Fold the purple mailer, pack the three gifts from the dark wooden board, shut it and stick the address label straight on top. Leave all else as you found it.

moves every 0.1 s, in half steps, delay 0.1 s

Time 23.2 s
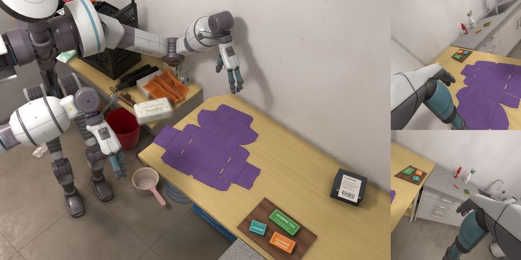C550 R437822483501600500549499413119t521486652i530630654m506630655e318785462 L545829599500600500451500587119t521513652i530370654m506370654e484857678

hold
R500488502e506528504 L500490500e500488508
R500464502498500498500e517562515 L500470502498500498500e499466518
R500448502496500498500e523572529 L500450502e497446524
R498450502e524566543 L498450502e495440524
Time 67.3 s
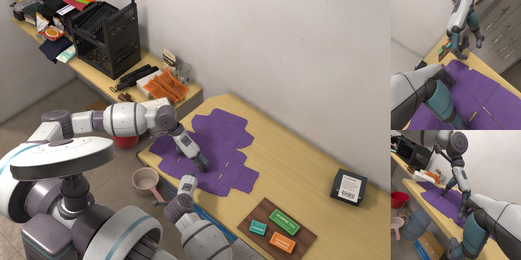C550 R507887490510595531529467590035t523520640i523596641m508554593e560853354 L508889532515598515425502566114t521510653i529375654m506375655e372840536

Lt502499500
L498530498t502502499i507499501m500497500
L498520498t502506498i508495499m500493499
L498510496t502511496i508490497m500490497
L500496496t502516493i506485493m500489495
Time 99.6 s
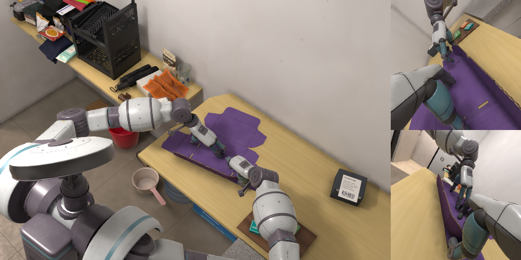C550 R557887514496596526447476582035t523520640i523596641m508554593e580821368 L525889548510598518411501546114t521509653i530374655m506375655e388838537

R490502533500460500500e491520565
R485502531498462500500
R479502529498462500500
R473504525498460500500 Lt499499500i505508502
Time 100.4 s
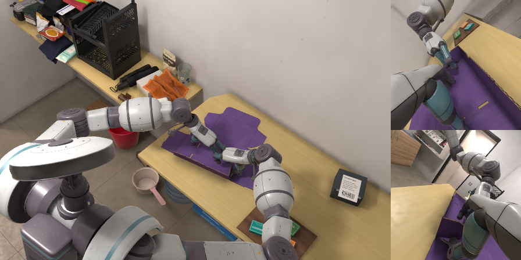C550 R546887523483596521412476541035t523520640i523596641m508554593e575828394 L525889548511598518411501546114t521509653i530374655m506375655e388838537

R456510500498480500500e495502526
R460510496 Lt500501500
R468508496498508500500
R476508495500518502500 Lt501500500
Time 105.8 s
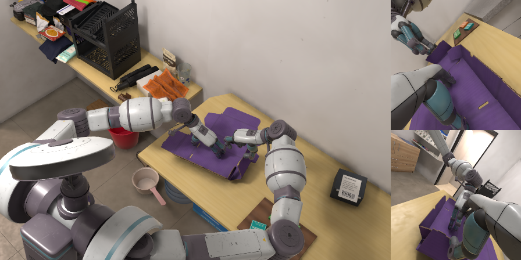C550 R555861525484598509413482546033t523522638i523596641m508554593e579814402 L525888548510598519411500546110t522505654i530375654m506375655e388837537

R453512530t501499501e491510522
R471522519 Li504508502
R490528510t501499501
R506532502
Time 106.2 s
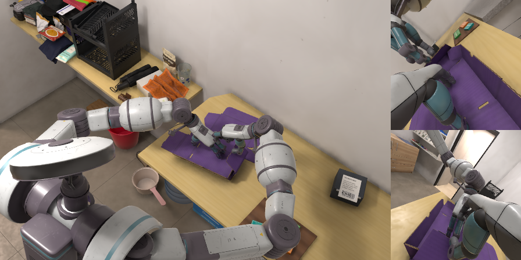C550 R545862531484598509413482546034t523521639i523596641m508554593e577815407 L525888548510598519411500546110t522505654i530374654m506375655e388838537

R514526497 Lt501499500i504508503
R522502493t501499501
R529478487
R549466478
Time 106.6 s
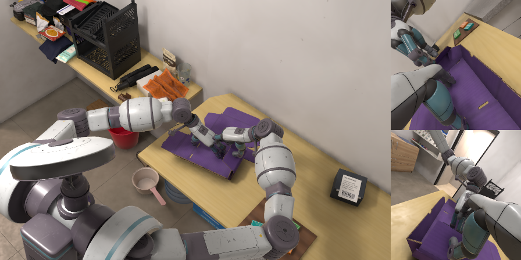C550 R547866530484598509413481546034t523521640i523596641m508554593e577817406 L525888548510598519411500547110t522505653i530375655m506375655e388838537

R570474465t500499500e515478469
R588490456e514482465
R596500457e513486471
R595494485t499501500 Li504508501
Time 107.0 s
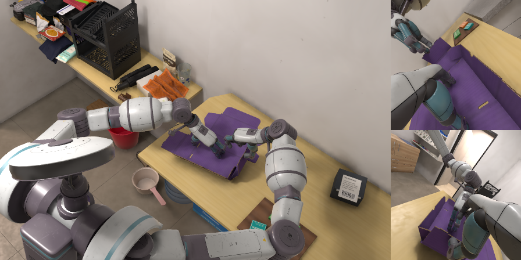C550 R560859523484598510413481546036t524519640i523596641m508554593e579813400 L525888548510598519412500547110t522505653i530375655m506375655e388837537

R591480524 Li505507501
R569486565
R544510590
R527532595e458490618
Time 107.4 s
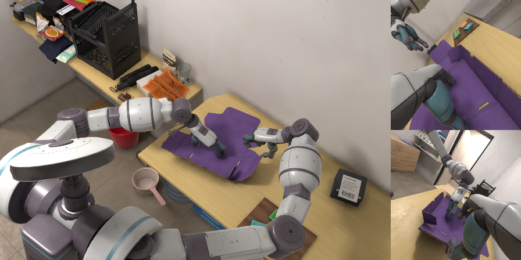C550 R578856525483598510414480546035t523520640i523596641m508554593e578810407 L525888548510598519411500547110t522505653i529375654m506375655e388838537

R520546583e455492606
R508562552e465508570
R497576524e475526531
R490584508e484534509
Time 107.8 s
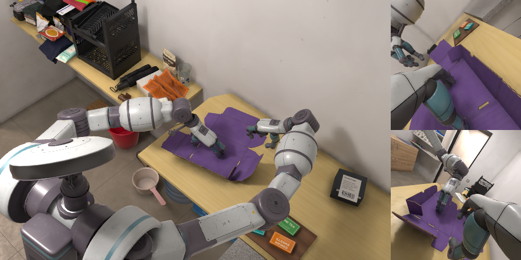C550 R581864541482598509413480546035t523520640i523596641m508554593e570810428 L525888548510598519411500546109t523504653i530374654m506375655e389837537

R490580502e486534503 Lt500499500
R488582503e486534503
R490576502 Li505508503
R494560500
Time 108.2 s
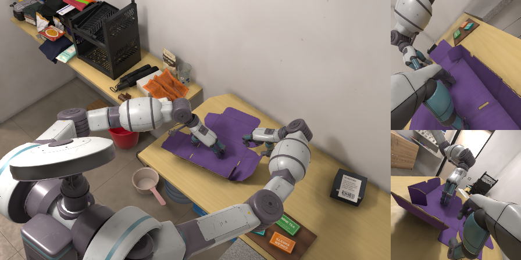C550 R579880541483598509413481546035t523520640i523596641m508554593e566816430 L525888548510598519411500546110t522505653i530375654m506375655e388837537

R498538502 Lt499499501
R500526502 Lt499500500
R502522502
hold
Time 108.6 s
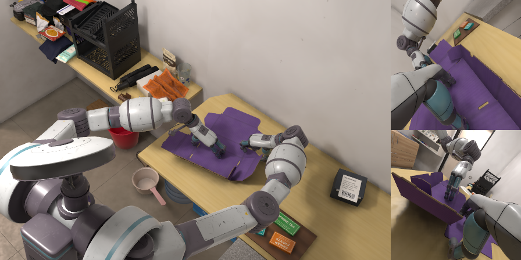C550 R577889541483598509413481546035t523520640i523596641m508554593e564821431 L525888548510598519411500546109t522504654i530376655m506375655e388837537

R502510504t500499500 Li505507501
hold
Li505507501
R500508504
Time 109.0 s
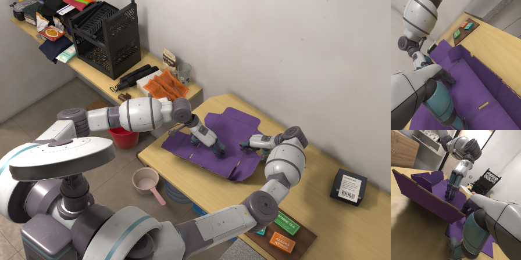C550 R578890541484598509413482546034t523521639i523596641m508554593e564821431 L525888548510598519411500546109t522505653i530375655m506375655e388838537

R494508510
R489508517
R489508517t500499501
R491506512
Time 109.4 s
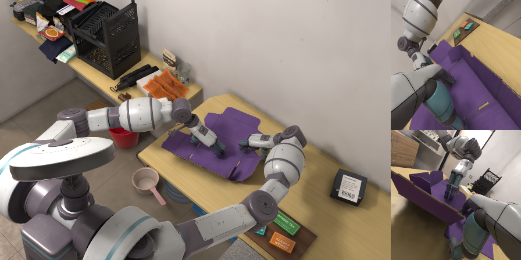C550 R576890542484598509413482546035t524520639i523596641m508554593e563821432 L525888548510598519411500546110t522505653i530375654m506375655e388838537

R492500510
R492492508t498502500 Li505507502
R492480510t498503499
R488468511t498505498 Lt500499500
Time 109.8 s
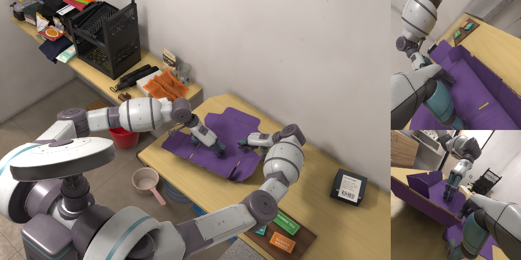C550 R576889543484598509413482547039t524516641i523596641m508554593e563821432 L525888548510598519411500546110t522505653i530375654m506375655e388838537

R481462515
R473464519t497507497e508484498
R463466526e504484502
R457472528t498507497 Lt500503501
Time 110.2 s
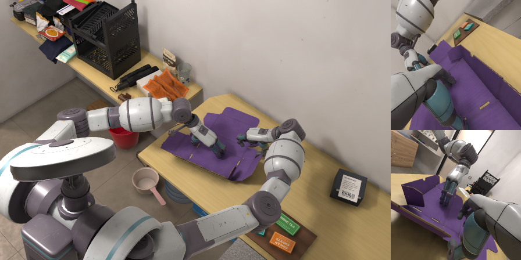C550 R573881544485598509413482547038t523517641i523596641m508554593e566818430 L525888548510598519412501547109t522505653i530376655m506375655e388838537

R449484532 Lt500504500i504505502
R448494533t499503499
R448504533t499501500 Lt500502499
R453512530t500500501
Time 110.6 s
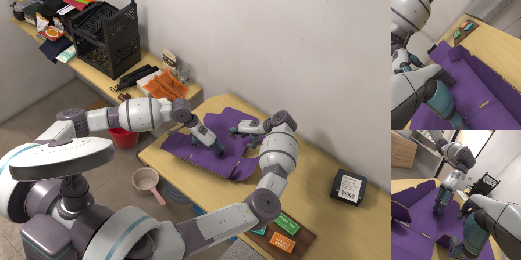C550 R563876550484598509413482546032t522523638i523596641m508554593e565817432 L525889548510598518412501547113t521508653i530375655m506375655e388838537

R461522526t501499501
R469530522t501499501e487510515
R477536517t501498501e489510513
R487538513 Li504505501
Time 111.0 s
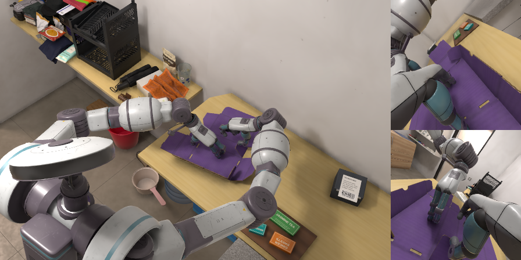C550 R554879555484598509413482546033t522522639i523596641m508554593e562819435 L525889548510598518412501547114t521510653i530375655m506375655e388838537

R496538506
R502534502t501498500
R502530502 Li504505501
R502526502
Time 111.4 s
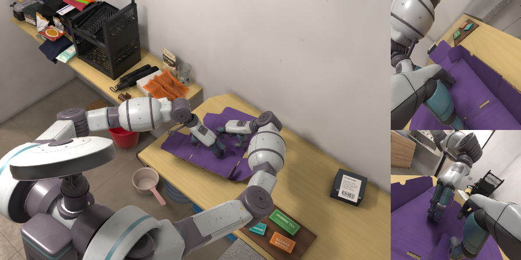C550 R552885556484598509413481546034t523521639i523596641m508554593e560822437 L525889548511598518412501547114t521510653i530375655m506375655e388838537

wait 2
Rt500498501
hold
R506506500t500501497i500498497
R516494495t501505494i501495494
